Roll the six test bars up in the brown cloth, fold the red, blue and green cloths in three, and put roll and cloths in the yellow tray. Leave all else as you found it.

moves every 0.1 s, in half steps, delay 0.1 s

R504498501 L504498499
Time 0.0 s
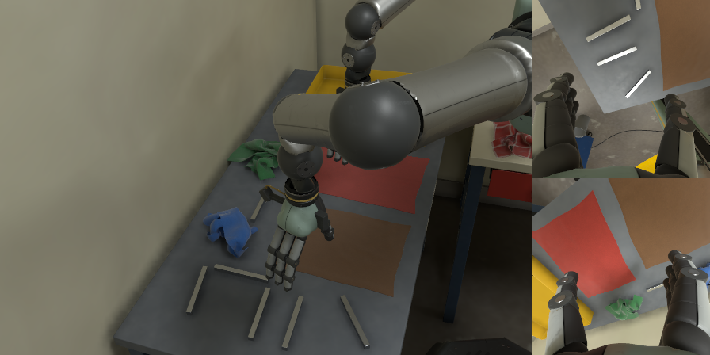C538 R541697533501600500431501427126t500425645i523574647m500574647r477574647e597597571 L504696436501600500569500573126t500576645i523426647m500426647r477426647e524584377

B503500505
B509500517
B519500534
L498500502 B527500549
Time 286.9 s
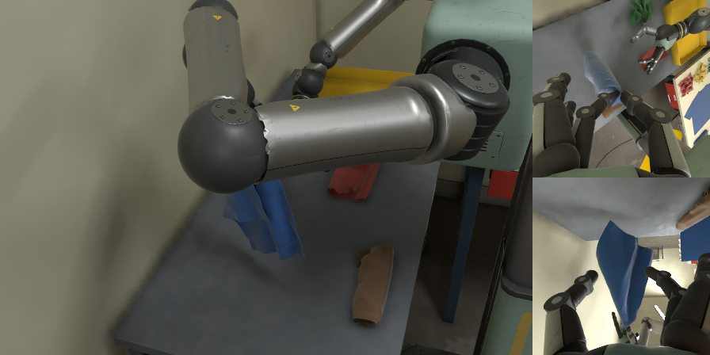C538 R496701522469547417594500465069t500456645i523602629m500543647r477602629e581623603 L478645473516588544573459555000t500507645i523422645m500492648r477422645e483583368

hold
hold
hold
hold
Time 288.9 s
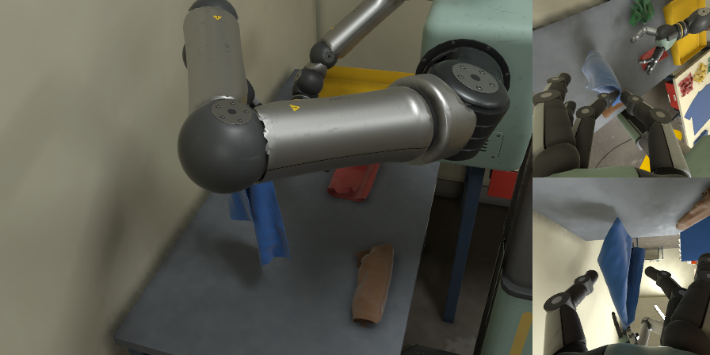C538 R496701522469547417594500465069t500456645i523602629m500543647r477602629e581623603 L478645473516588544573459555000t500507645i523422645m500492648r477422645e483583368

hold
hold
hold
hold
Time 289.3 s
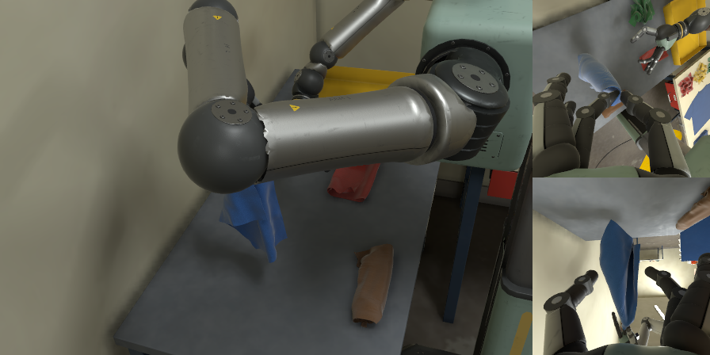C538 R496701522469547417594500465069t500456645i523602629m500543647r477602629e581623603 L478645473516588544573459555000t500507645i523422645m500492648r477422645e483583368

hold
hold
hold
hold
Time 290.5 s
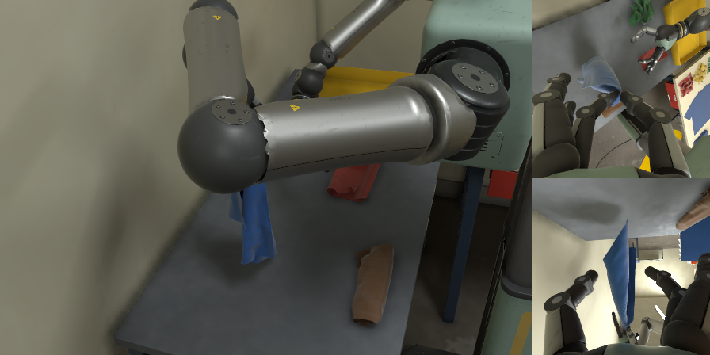C538 R496701522469547417594500465069t500456645i523602629m500543647r477602629e581623603 L478645473516588544573459555000t500507645i523422645m500492648r477422645e483583368

hold
hold
hold
hold
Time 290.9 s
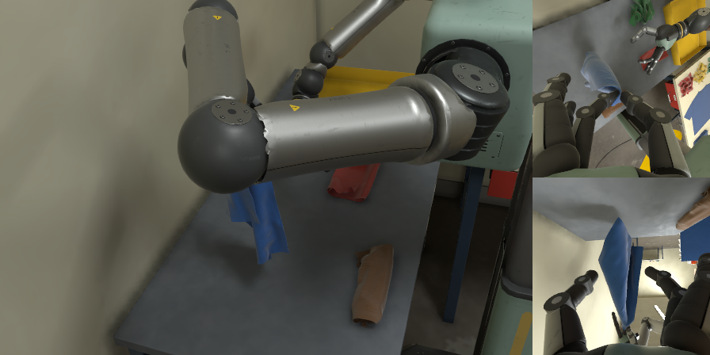C538 R496701522469547417594500465069t500456645i523602629m500543647r477602629e581623603 L478645473516588544573459555000t500507645i523422645m500492648r477422645e483583368

hold
hold
hold
hold
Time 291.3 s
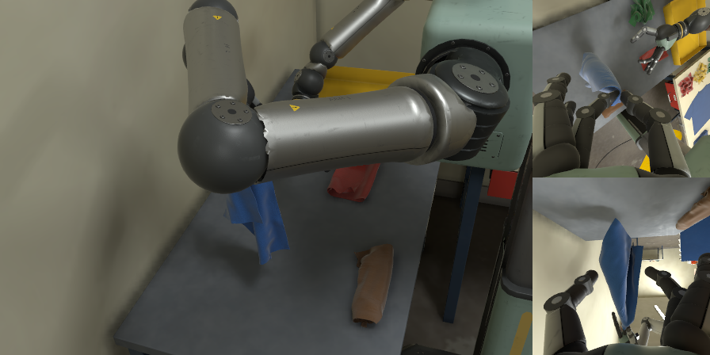C538 R496701522469547417594500465069t500456645i523602629m500543647r477602629e581623603 L478645473516588544573459555000t500507645i523422645m500492648r477422645e483583368

hold
hold
hold
hold
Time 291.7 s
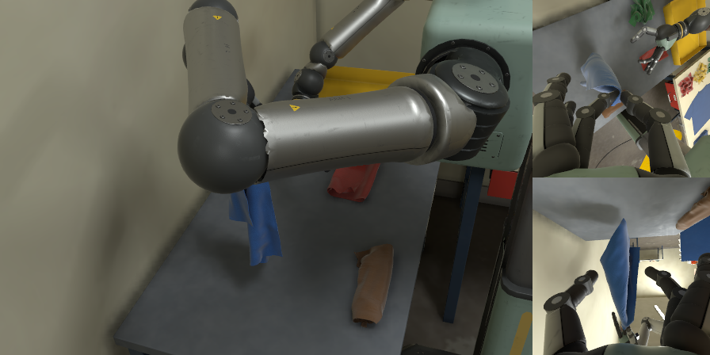C538 R496701522469547417594500465069t500456645i523602629m500543647r477602629e581623603 L478645473516588544573459555000t500507645i523422645m500492648r477422645e483583368

hold
hold
hold
hold
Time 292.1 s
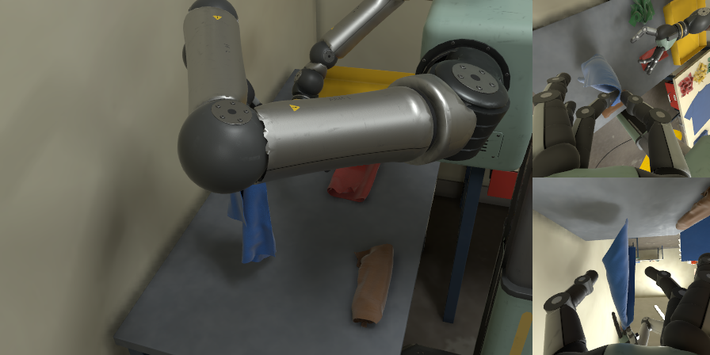C538 R496701522469547417594500465069t500456645i523602629m500543647r477602629e581623603 L478645473516588544573459555000t500507645i523422645m500492648r477422645e483583368

hold
hold
hold
hold
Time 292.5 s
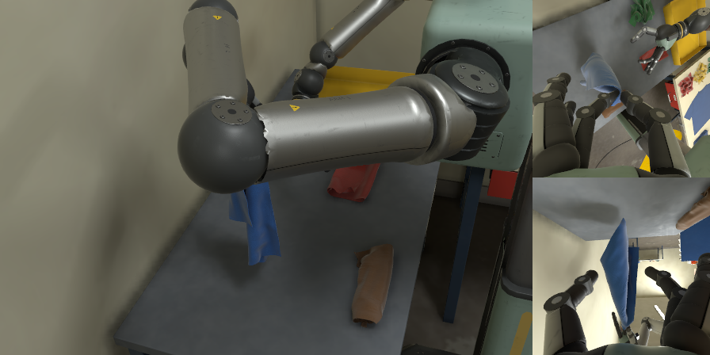C538 R496701522469547417594500465069t500456645i523602629m500543647r477602629e581623603 L478645473516588544573459555000t500507645i523422645m500492648r477422645e483583368

hold
hold
hold
hold
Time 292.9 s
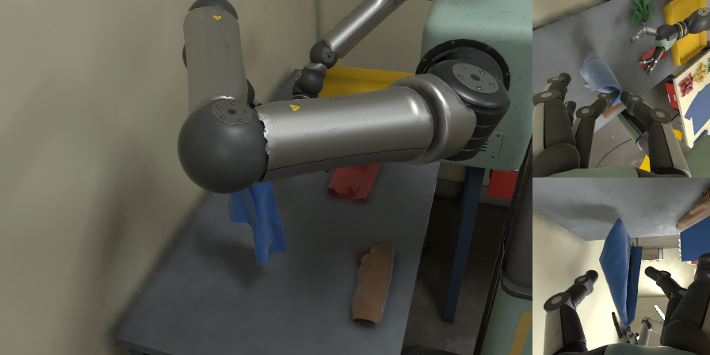C538 R496701522469547417594500465069t500456645i523602629m500543647r477602629e581623603 L478645473516588544573459555000t500507645i523422645m500492648r477422645e483583368

hold
hold
hold
hold
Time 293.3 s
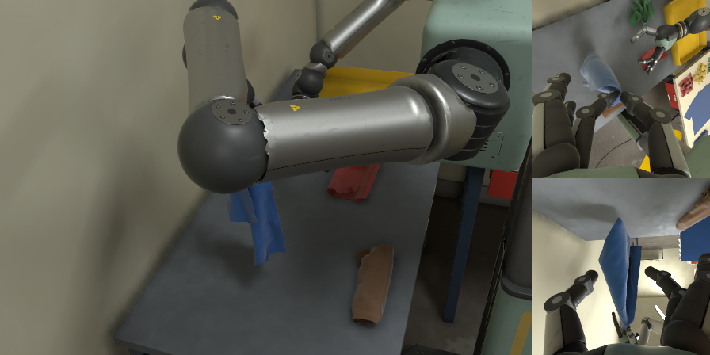C538 R496701522469547417594500465069t500456645i523602629m500543647r477602629e581623603 L478645473516588544573459555000t500507645i523422645m500492648r477422645e483583368

hold
hold
hold
hold
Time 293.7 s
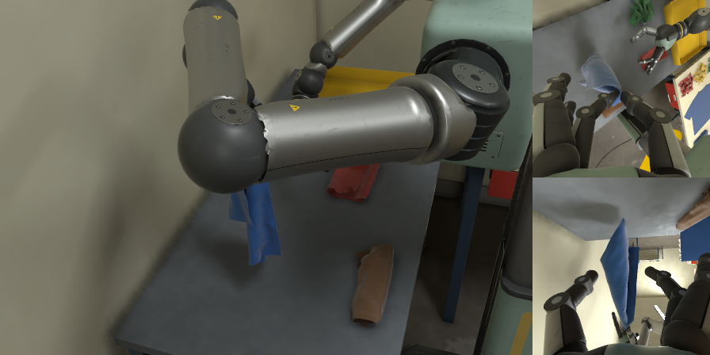C538 R496701522469547417594500465069t500456645i523602629m500543647r477602629e581623603 L478645473516588544573459555000t500507645i523422645m500492648r477422645e483583368

hold
hold
hold
hold
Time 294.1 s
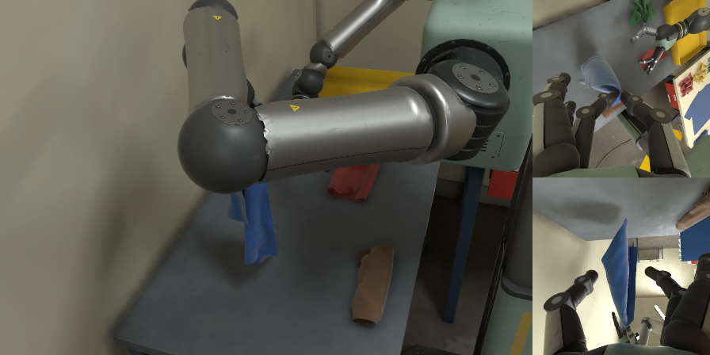C538 R496701522469547417594500465069t500456645i523602629m500543647r477602629e581623603 L478645473516588544573459555000t500507645i523422645m500492648r477422645e483583368

hold
hold
hold
hold
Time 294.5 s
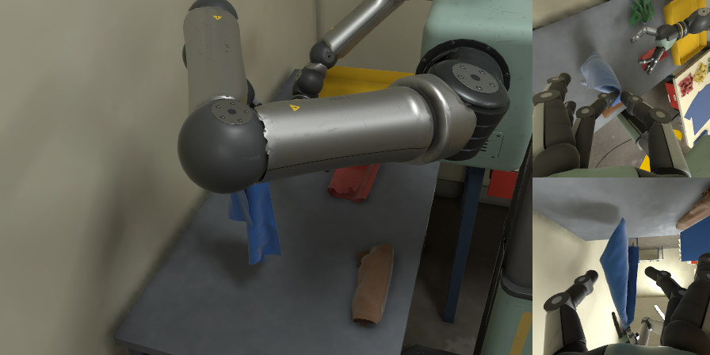C538 R496701522469547417594500465069t500456645i523602629m500543647r477602629e581623603 L478645473516588544573459555000t500507645i523422645m500492648r477422645e483583368

hold
hold
hold
hold
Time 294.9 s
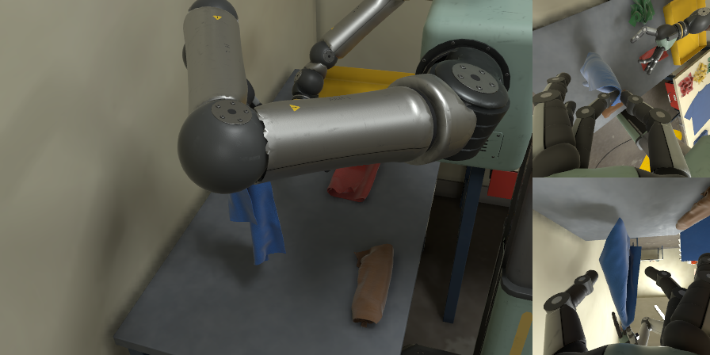C538 R496701522469547417594500465069t500456645i523602629m500543647r477602629e581623603 L478645473516588544573459555000t500507645i523422645m500492648r477422645e483583368

hold
hold
hold
hold
hold
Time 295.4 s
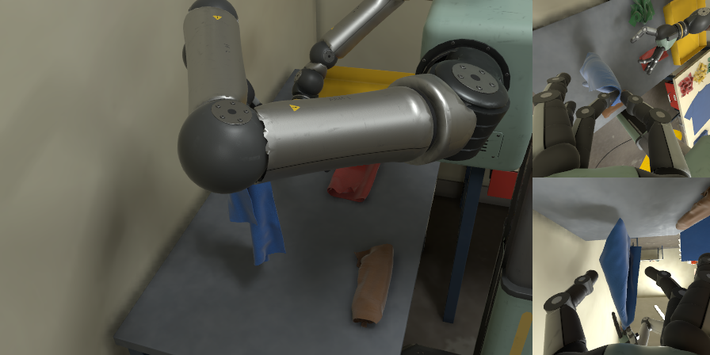C538 R496701522469547417594500465069t500456645i523602629m500543647r477602629e581623603 L478645473516588544573459555000t500507645i523422645m500492648r477422645e483583368

hold
hold
hold
hold
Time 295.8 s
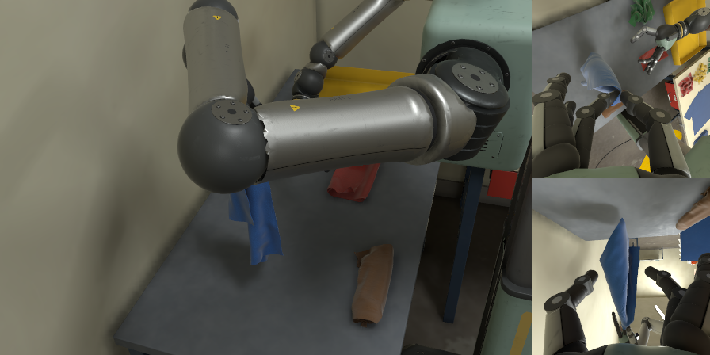C538 R496701522469547417594500465069t500456645i523602629m500543647r477602629e581623603 L478645473516588544573459555000t500507645i523422645m500492648r477422645e483583368

hold
hold
hold
hold
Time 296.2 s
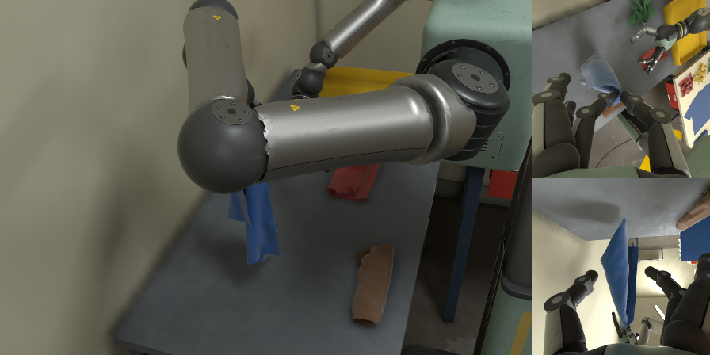C538 R496701522469547417594500465069t500456645i523602629m500543647r477602629e581623603 L478645473516588544573459555000t500507645i523422645m500492648r477422645e483583368

hold
L502498498499502506500
L502496498496506511500
L504494499495508517500
L506494501492510523500
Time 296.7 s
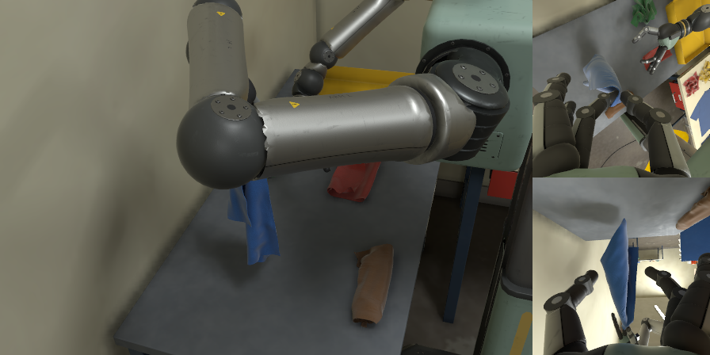C538 R496701522469547417594500465069t500456645i523602629m500543647r477602629e581623603 L478645473511590542578466553000t500507645i523422645m500493648r477422645e483581369

L506492501492510525500
L506494501492510525500
L504494501492510525500
L504494499491510527500
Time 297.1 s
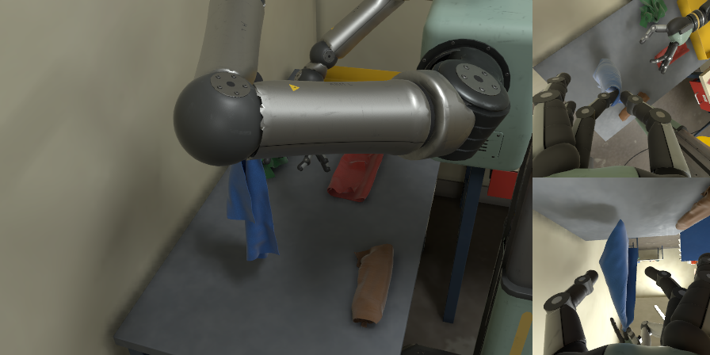C538 R496701522469547417594500465069t500456645i523602629m500543647r477602629e581623603 L478644473497593535586485548000t500507645i523422645m500493648r477422645e482576374

L504494499492510525500e500470524
L506494499492510525500e506458525
L506494501492510525500e507454528
L506494501491510527500
